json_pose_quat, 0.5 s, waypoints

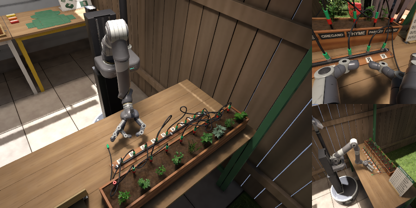R 616 -122 904, 85 -23 -47, -24 -97 4, 23, tips 0 -24 158, 30 125 157, 0 22 160, -30 123 158. Base. Camera 1258 -404 1873, -59 39 -70, 52 85 4
{"arm": {"position": [0.616, -0.122, 0.904], "rotation": [0.082, 0.852, -0.094, 0.509], "gripper": 0.023, "thumb": [0.000, -0.024, 0.158], "index": [0.030, 0.125, 0.157], "middle": [0.000, 0.022, 0.160], "ring": [-0.030, 0.123, 0.158]}, "base": [0.000, 0.000, 0.000]}

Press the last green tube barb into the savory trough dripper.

{"arm": {"position": [0.581, -0.209, 0.893], "rotation": [0.073, 0.966, -0.092, 0.231], "index": [0.030, 0.124, 0.157], "ring": [-0.030, 0.125, 0.156]}}
